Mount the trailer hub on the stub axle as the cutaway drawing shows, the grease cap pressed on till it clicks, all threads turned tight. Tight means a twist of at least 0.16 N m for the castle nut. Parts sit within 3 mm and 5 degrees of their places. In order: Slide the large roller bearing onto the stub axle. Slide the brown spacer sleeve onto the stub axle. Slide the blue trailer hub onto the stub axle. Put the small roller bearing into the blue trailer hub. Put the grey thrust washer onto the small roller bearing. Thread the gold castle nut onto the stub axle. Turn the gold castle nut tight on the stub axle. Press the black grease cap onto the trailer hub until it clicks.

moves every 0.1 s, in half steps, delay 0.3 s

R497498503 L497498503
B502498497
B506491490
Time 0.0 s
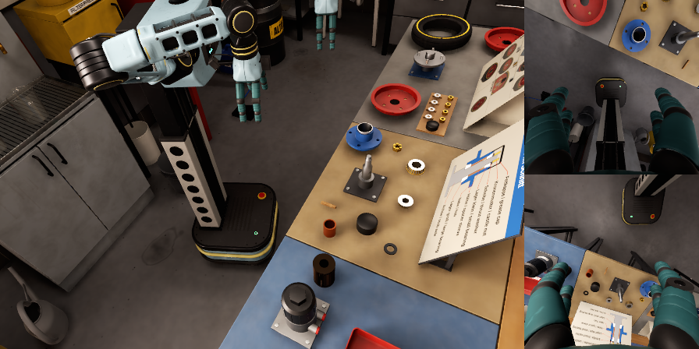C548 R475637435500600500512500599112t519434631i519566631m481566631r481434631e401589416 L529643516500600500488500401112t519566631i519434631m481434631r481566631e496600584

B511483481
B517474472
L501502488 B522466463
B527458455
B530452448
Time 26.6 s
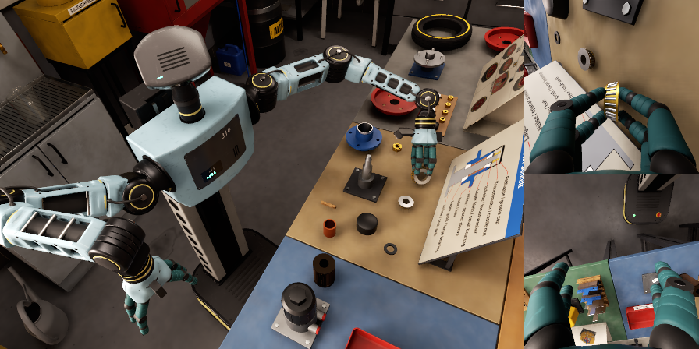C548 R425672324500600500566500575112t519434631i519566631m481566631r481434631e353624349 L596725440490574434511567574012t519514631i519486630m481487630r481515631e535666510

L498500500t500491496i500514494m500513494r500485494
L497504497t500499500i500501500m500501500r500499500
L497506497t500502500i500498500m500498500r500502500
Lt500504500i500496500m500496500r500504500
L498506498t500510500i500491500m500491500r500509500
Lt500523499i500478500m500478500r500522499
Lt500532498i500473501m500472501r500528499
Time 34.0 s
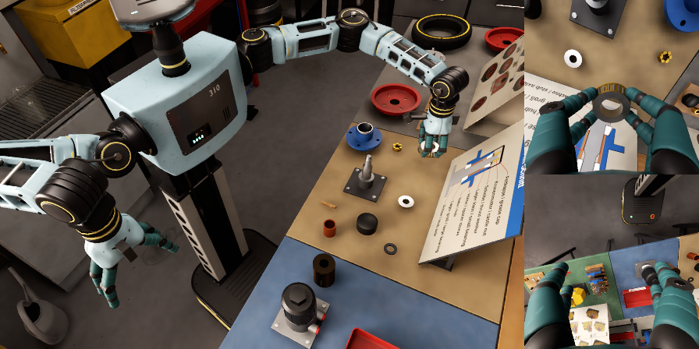C548 R425637324500600500566500575112t519434631i519566631m481566631r481434631e353589350 L595697439500600500516500599036t519526630i519474631m481473631r481526630e542628493

L357470498500542502500
L355484499502542502500
L361498499502542502500
L389518501502536502500t499485496i501524492m501525491r501476492
L424534500500528502500
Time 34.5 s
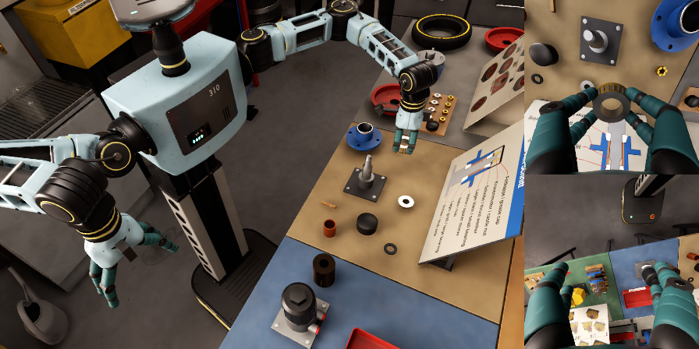C548 R425637324500600500566500575112t519434631i519566631m481566631r481434631e353589350 L573690438501600499537500593036t519526630i519474631m481474631r481526630e537626506

L459530501i501524492m501525491r501477492
L481518502500508502500i501524492m501525491r501477492
Li501524492m501525491r501477492
Li501524492m501525491r501477492
Li501524492m501525491r501477492
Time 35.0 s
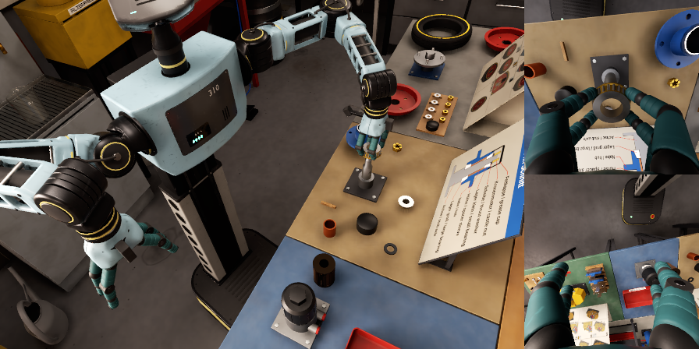C548 R425637324500600500566500575112t519434631i519566631m481566631r481434631e353589349 L553693438501600499558500582036t519526630i519474631m481474631r481526630e534627512

Li501524492m501525491r501477492
L498508500i501524492m501525491r501477492
L500528500502500502500i501524492m501525491r501477492
L500550500i501524492m501525491r501477492
L500564502i501524492m501525491r501477492
L500568502i501524492m501525491r501477492
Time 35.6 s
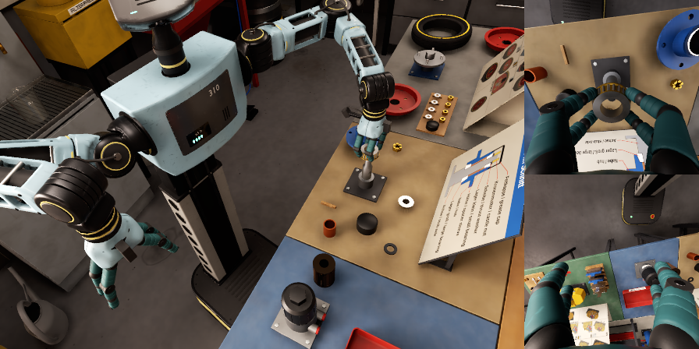C548 R425637324500600500566500575112t519434631i519566631m481566631r481434631e353589349 L552695438500600499559500581036t519526630i519474631m481474631r481526630e534628512

L497570503i501524492m501525491r501477492
L498570502i501524492m501525491r501477492e510510480
L496570501i501524492m501525491r502477492
L498562502i502524492m502525491r502477492
L498548502i502524492m502525491r502477492
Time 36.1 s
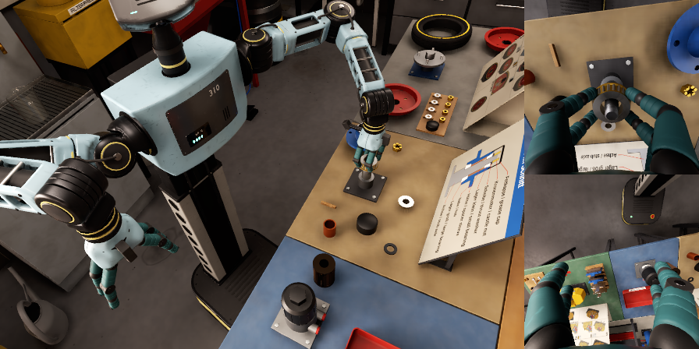C548 R425637324500600500566500575112t519434631i519566631m481566631r481434631e353589349 L553707438499600500559500581036t519526630i519474631m481474631r481526630e536630509

L498532502i502524492m502525491r502477492
Li502524492m502525491r502477492
Li502524492m502525491r502477492
Li502524492m502525491r502477492
Li502524492m502525491r502477492
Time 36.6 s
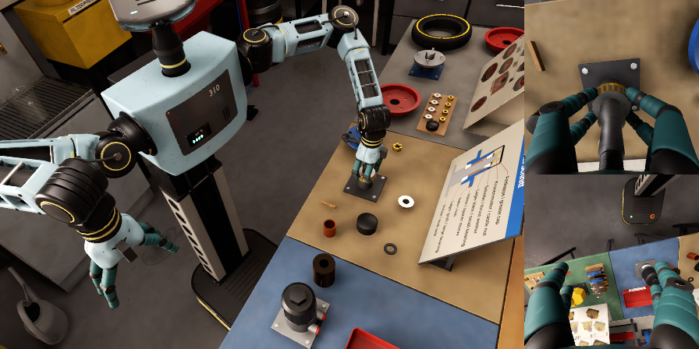C548 R425637324500600500566500575112t519434631i519566631m481566631r481434631e353589349 L552720438499600500559500581036t519526630i519474631m481474631r481526630e537633506

Li502524492m502525491r502477492
L498500502t499489497i501519494m501519494r501482495
Lt500496500i500506499m500507499r500494499
L498498502t500501500i500499500m500499500r500501500
Lt500503500i500497500m500497500r500503500
L500494502t500505500i500495500m500495500r500505500
L500474502t500509500i500491500m500491500r500509500
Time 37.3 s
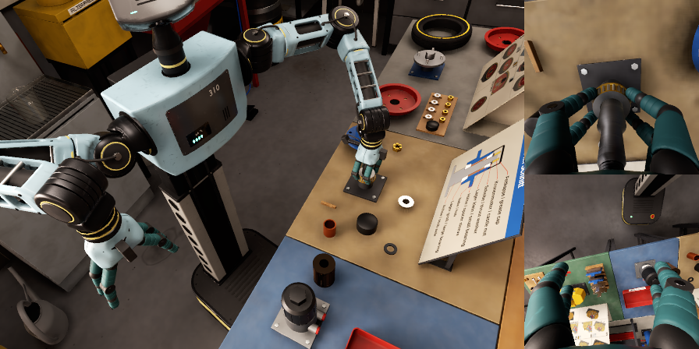C548 R425637324500600500566500575112t519434631i519566631m481566631r481434631e353589349 L552721438499600500559500581037t519526631i519473631m481473631r481526631e537633506

L498450502500502498500r500509500
L498418502500506498500i500495500m500495500r500505500
L498394500500512500500
L498376500500514500500t499500500
L496374499500518502500
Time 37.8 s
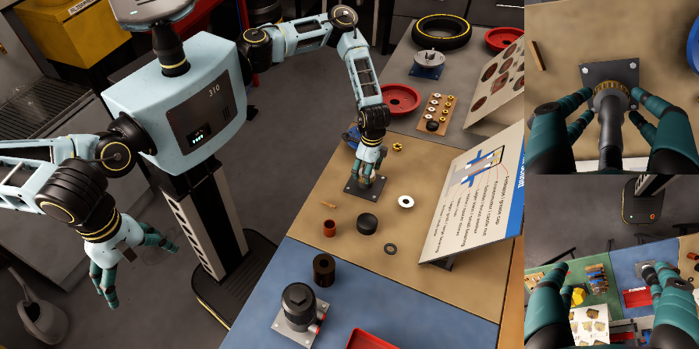C548 R425637324500600500566500575112t519434631i519566631m481566631r481434631e353589349 L553717438500600500559500581054t519535631i519465631m481465631r481535631e537632507

L490394490502518500500
L479426475502520500500
L461472451502520500500
L445512431500520502500e533498440
L432538418500520502500
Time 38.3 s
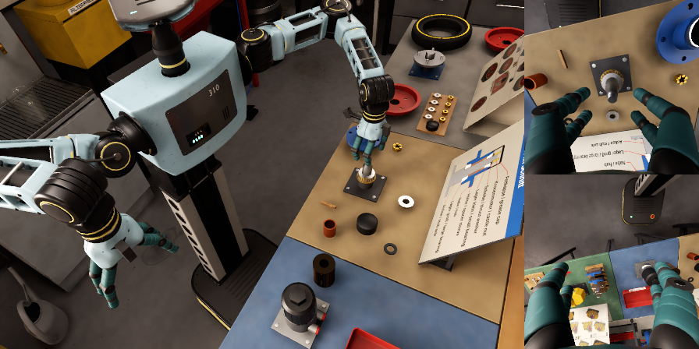C548 R425637324500600500566500575112t519434631i519566631m481566631r481434631e353589349 L552694438500600500567500575057t518537631i519464631m481464631r481536631e534627512

L425550410500518500500
L423556410500518500500
L421558409498520500500
L423560410498520502500
L423560410498520502500
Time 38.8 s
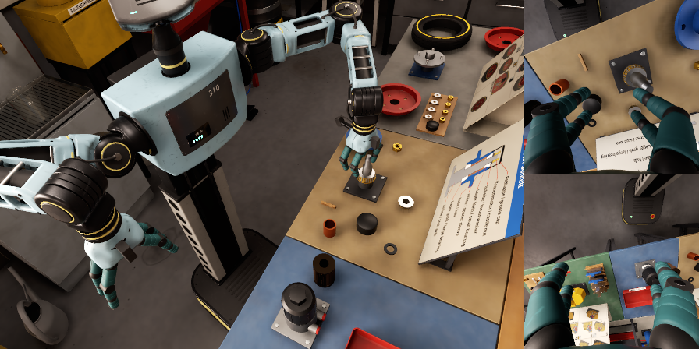C548 R425637324500600500566500575112t519434631i519566631m481566631r481434631e353589349 L542695424500600501577499564057t518536631i519464631m481464631r481536631e540627499

L427564413498518502500e504528388
L429566419498516500500e494534392
L444562437498512500500e490532414
L460554457e488532440
L478536477e493520468
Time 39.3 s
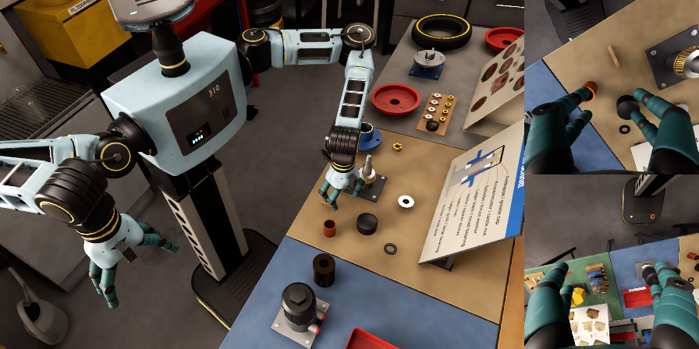C548 R425637324500600500566500575112t519434631i519566631m481566631r481434631e353589350 L526708405500600501585500553057t518536631i519464631m481464631r481536631e544633476

hold
hold
hold
hold
hold
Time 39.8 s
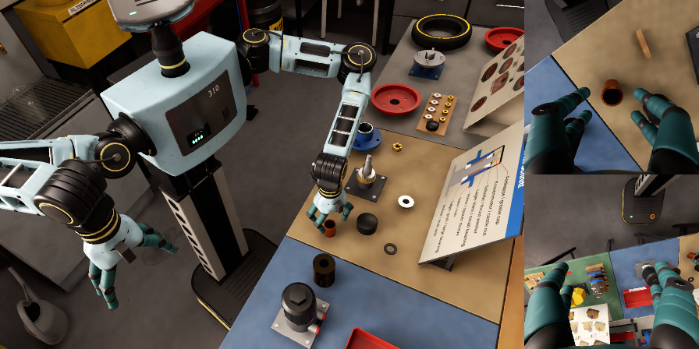C548 R425637323500600500566500575112t519434631i519566631m481566631r481434631e353589350 L518717395500600501587500549057t518536631i519464631m481464631r481536631e543638464

hold
L499522504t500494500i500506500m500506500r500494500
L499542504t500488500i500512500m500512500r500488500
L499548504t500488500i500512500m500512500r500488500
L500538502t500488500i500512500m500512500r500488500
L500522502t500489500i500512500m500512500r500488500
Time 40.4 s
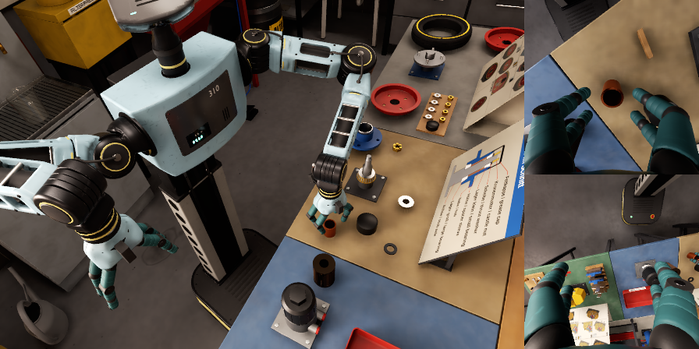C548 R425637324500600500566500575112t519434631i519566631m481566631r481434631e353589350 L518719396500600501587500549052t518534631i519466631m481466631r481534631e543639464

Lt500489500i500512500m500512500r500488500
L499502504498500500500t500499500i500503500m500503500r500498500
Lt500498499i500505498m500505498r500496498
Lt500495497i500509495m500510495r500491495
L500500502i500508496m500509496r500491496
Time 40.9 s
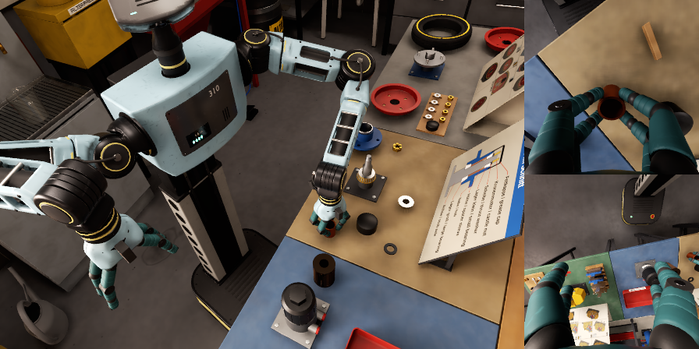C548 R425637324500600500566500575112t519434631i519566631m481566631r481434631e353589350 L518726395500600500587500549017t518516631i519483631m481483632r481517631e542642463

L501488504t500496498m500507497r500493497
L504466509i500506498
L516440522
L528420539
L544408554t500495498i500508497m500508497r500492497
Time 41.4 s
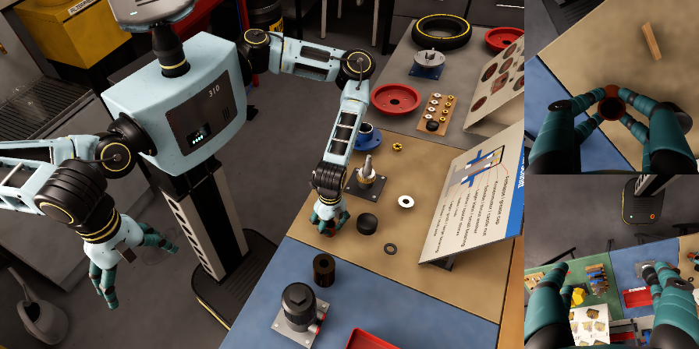C548 R425637323500600500566500575112t519434631i519566631m481566631r481434631e353589350 L519725396500600500587500549015t518516630i519484630m481484630r481516630e542642463

L553406569t500494498i500509496m500510496r500490496
R499498504 L559408576t500493498i500511496m500511496r500489496e503448593
L562414581
L564418583t500494498r500489496
L565422586
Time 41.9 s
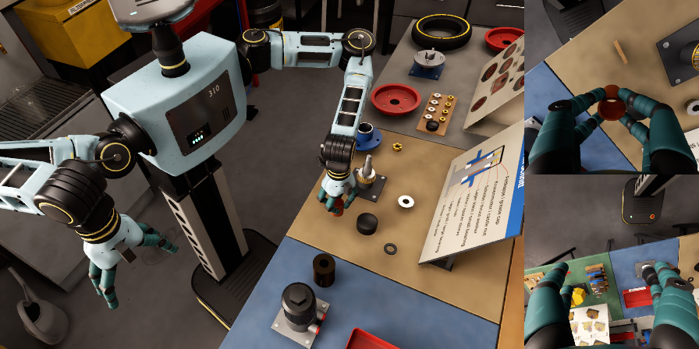C548 R425637324500600501566499575112t519434631i519566631m481566631r481434631e353589350 L526708405500600499587500549015t519515629i519485629m481484630r481516629e544635475

L567424588
L567428590
L569436590
L569452590
L559478576
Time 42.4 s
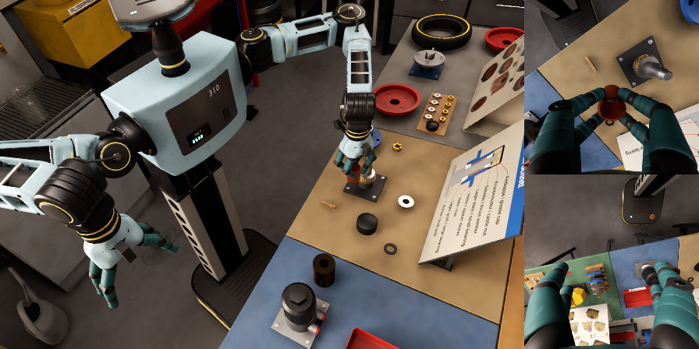C548 R425637324500600501566499575112t519434631i519566631m481566631r481434631e353589349 L540692422500600499587501549014t519515629i519485629m481485630r481516629e541627496

L541506556
L524520532
L511518517
hold
hold
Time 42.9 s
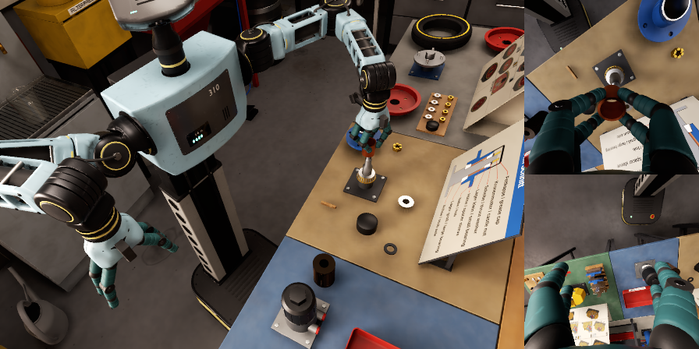C548 R425637324500600500566500575112t519434631i519566631m481566631r481434631e353589349 L552686437500600499587501549014t519515629i519485629m481485630r481516629e534626511

L498498502
hold
L498500502
L498516500
L498534500
L498550500
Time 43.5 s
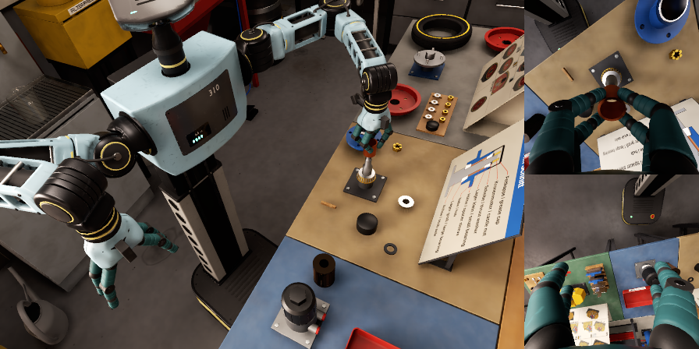C548 R425637324500600500566500575112t519434631i519566631m481566631r481434631e353589349 L553688438500600500587500549014t519515629i519485629m481485630r481516629e534626512

L498558502
L498560502
L497562503
L498560502
L498556502
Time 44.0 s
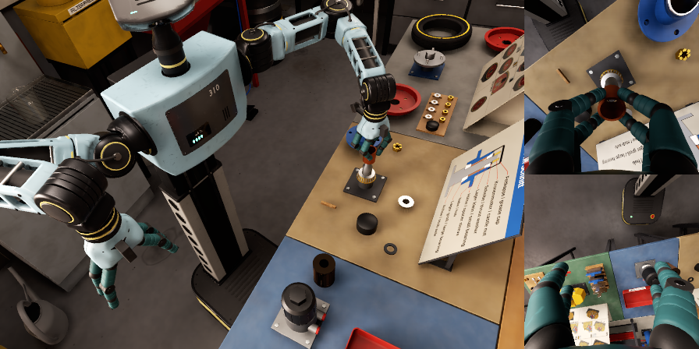C548 R425637324500600500566500575112t519434631i519566631m481566631r481434631e353589349 L553697438500600500587500549014t519515629i519485629m481485630r481516629e534627511

L498546502
L498532502
L498516502
L498506502
hold
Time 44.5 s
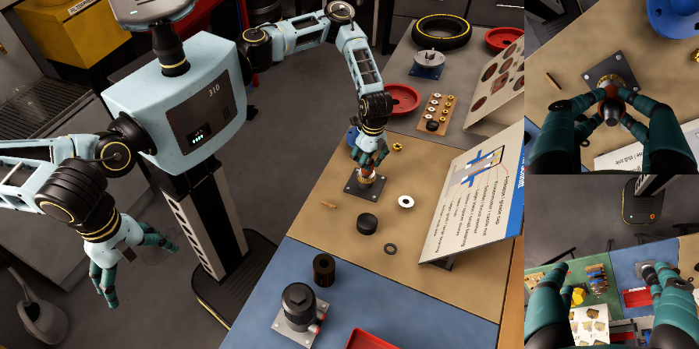C548 R425637324500600500566500575112t519434631i519566631m481566631r481434631e353589349 L553709438500600500587500549014t519515629i519485629m481485630r481516629e536630509

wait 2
Lt500497499i500505498m500506498r500494498
Lt500500501i500499500m500499500r500499500
Lt500502500i500498500m500498500r500502500
L498494502t500504500i500496500m500496500r500504500
L498472502t500512500i500489500m500489500r500512500
L498444502t500527500i500473500m500473500r500527500
L498410500t500532501i500468501m500468501r500532501e495476515
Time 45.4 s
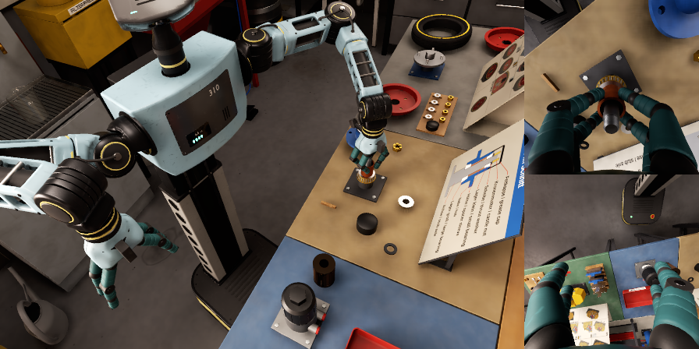C548 R425637324500600500566500575112t519434631i519566631m481566631r481434631e353589349 L553710438500600500587500549018t519517630i519483630m481483630r481518630e536631509

L500388502t500523501i500475501r500524501
L501390515m500487500
L503412531
L507458563m500498500
L511502592
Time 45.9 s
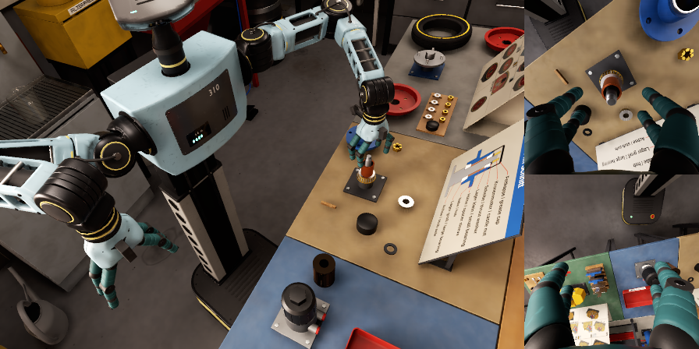C548 R425637324500600500566500575112t519434631i519566631m481566631r481434631e353589349 L553695438500600499587500549082t519550631i519452631m481451631r481549631e534628511

L514534616
L516548626
L515552628e423506565
L515554628e424504557
L516560624e431506546
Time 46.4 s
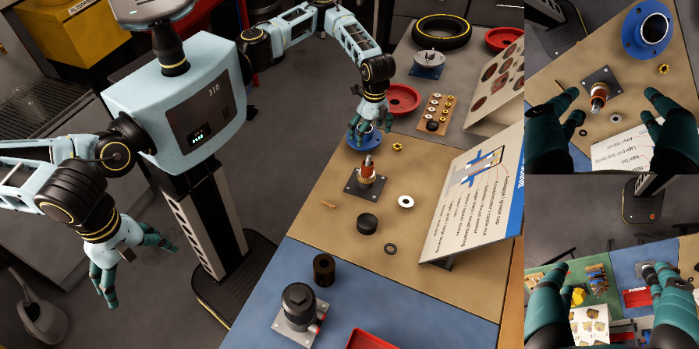C548 R425637324500600500566500575112t519434631i519566631m481566631r481434631e353589349 L555691454500600499587501549086t519551631i519449631m481448631r481551631e526626522

L516564618
L510562594
L506554569
L502536537
hold
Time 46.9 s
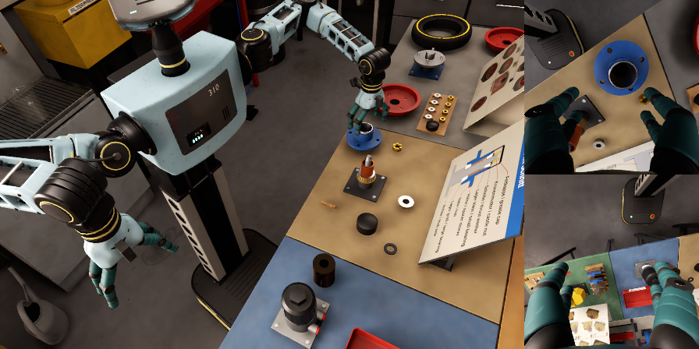C548 R425637324500600500566500575112t519434631i519566631m481566631r481434631e353589349 L559703479499600499587501549087t519551631i519449631m481448631r481551631e511627534

hold
hold
L498498502
hold
L500514502t500489500i500512500m500511500r500489500
L498540500
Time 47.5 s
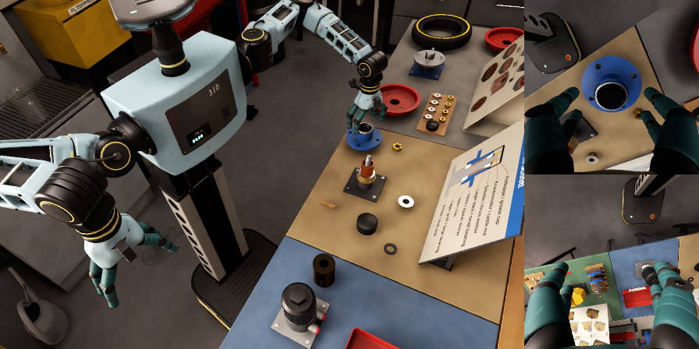C548 R425637324500600500566500575112t519434631i519566631m481566631r481434631e353589349 L559709486500600500587500549087t519551631i519449631m481448631r481551631e508627536

L498556500t500489500i500511500m500511500r500489500
L498554500t500489500i500511500m500511500r500489500
L500538502t500489500i500512500m500511500r500489500
Lt500488500i500512500m500511500r500488500
Lt500495500i500511500m500512500r500488500
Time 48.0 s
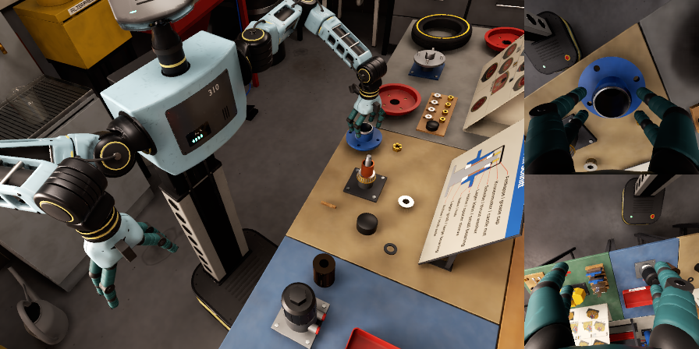C548 R425637324500600500566500575112t519434631i519566631m481566631r481434631e353589349 L559716486499600500587500549064t519540631i519460631m481459631r481541631e510627535

Lt500500499i500500499m500501500r500495500
Lt500494499i500507499m500506499r500494499
Lt500484496i500521494m500521494r500479494
L498496502t500475492i500535487m500535487r500466486
L497478497t500473490i500539484m500539484r500463483
L496454491t499475491m500538484r500464484
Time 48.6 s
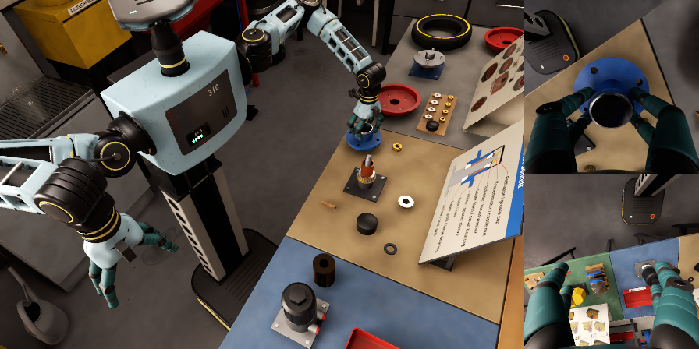C548 R425637324500600500566500575112t519434631i519566631m481566631r481434631e353589349 L559719486500600500587500549047t519531631i519468631m481468632r481530632e512627533

L495420476e481502510
L490392459e486504507
L487382438
L484368423
L484376413
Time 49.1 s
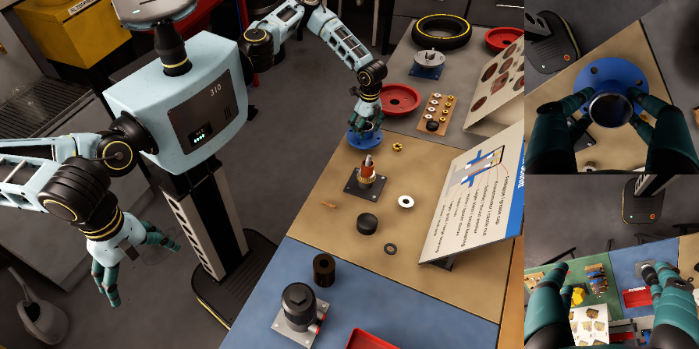C548 R426637324500600500566500575112t519434631i519566631m481566631r481434631e353589349 L560715485499600500587501549042t520528630i519470631m481470631r481528631e511627534

L485386407
L484400402
L483408398
L480412393
L479422389
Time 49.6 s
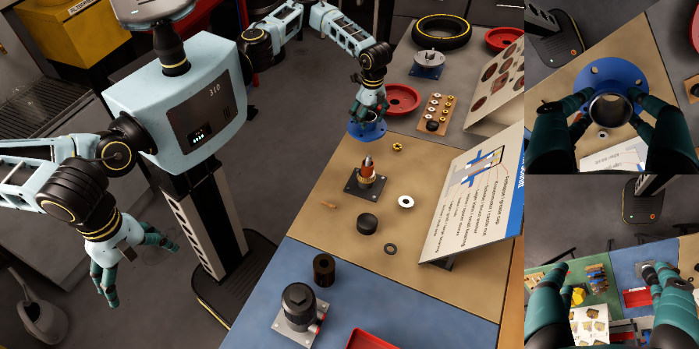C548 R426637324500600500566500575112t519434631i519566631m481566631r481434631e353589349 L557692470500600500587500549042t520528630i519470631m481470631r481528631e514627532

L478444391
L481470400
L485500425
L489520455
L492520482
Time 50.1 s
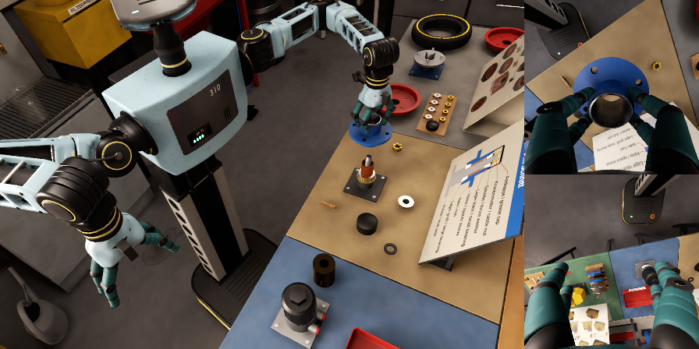C548 R426637324500600500566500575112t519434631i519566631m481566631r481434631e353589350 L554677448500600500587500549042t519528630i519470631m481470631r481528631e528625520

L495510497
hold
hold
hold
hold
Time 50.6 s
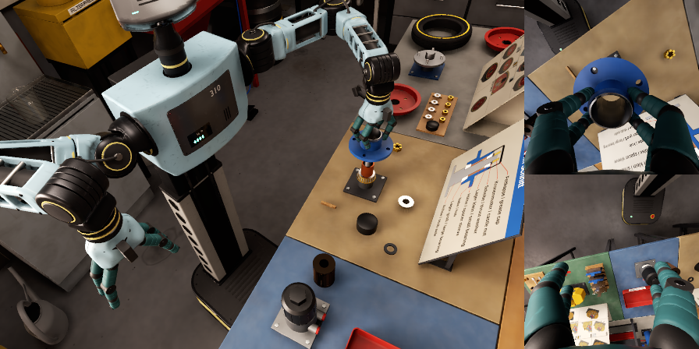C548 R426637324500600500566500575112t519434631i519566631m481566631r481434631e353589350 L553681438500600500587500549042t519528630i519470631m481470631r481528631e534626513

hold
hold
L492486500
hold
hold
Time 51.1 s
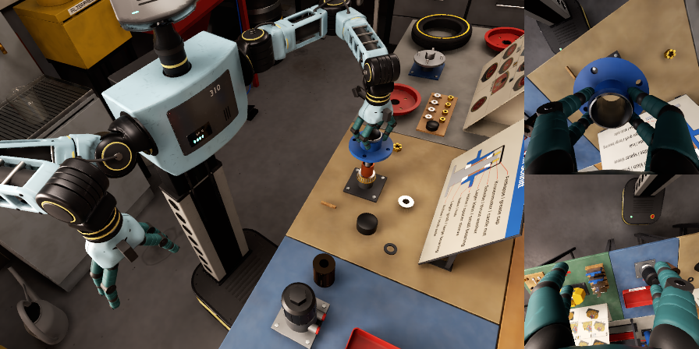C548 R426637324500600500566500575112t519434631i519566631m481566631r481434631e353589350 L553682438500600500587500549042t519528630i519470631m481470631r481528631e534626513

hold
L496488499
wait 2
L496508501
L496530501
L496550501e505506495
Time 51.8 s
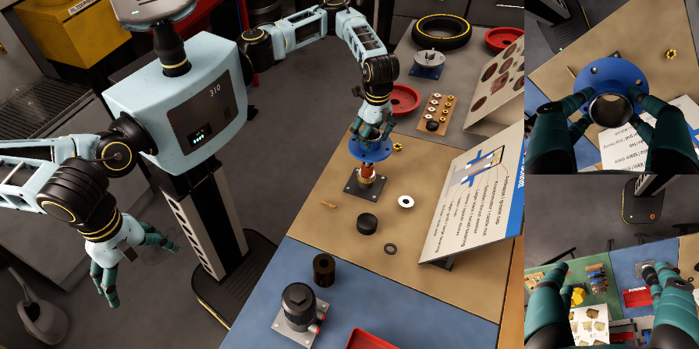C548 R426637324500600500566500575112t519434631i519566631m481566631r481434631e353589350 L553681438500600500587500549042t519528630i519470631m481470631r481528631e534626513

L496558501e506504493
L496560501
L494560501
L494560501
L494558501
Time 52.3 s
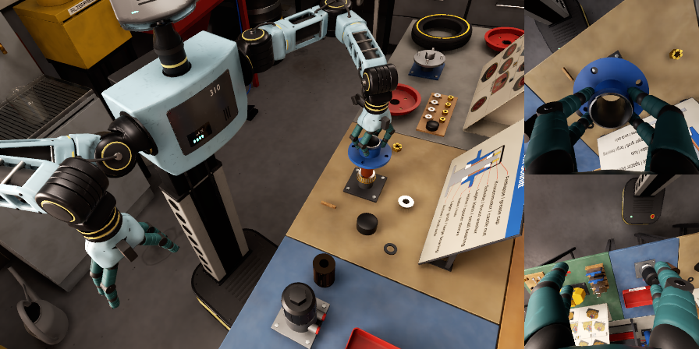C548 R426637324500600500566500575112t519434631i519566631m481566631r481434631e353589350 L553690438500600500587500549042t519528630i519470631m481470631r481528631e534627512

L496546501
L496530501
L494512501
hold
hold
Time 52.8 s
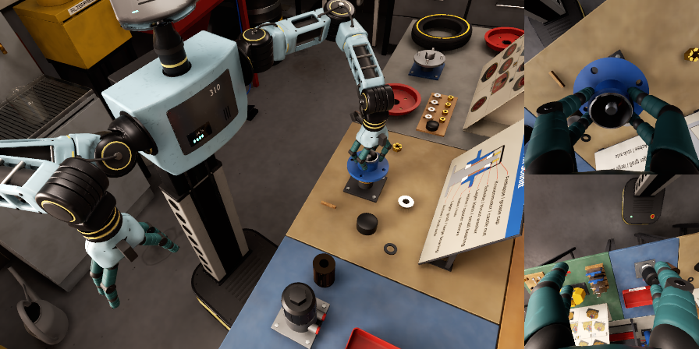C548 R426637324500600500566500575112t519434631i519566631m481566631r481434631e353589350 L553705438500600500587500549042t519528630i519470631m481470631r481528631e535629510

hold
hold
L498496500t499481494i500529490m500529490r500472489
L498492500t500493499i500510498m500510498r500490498
L496474499t500501500i500499500m500499500r500501500
L498448500t500503500i500497500m500497500r500503500
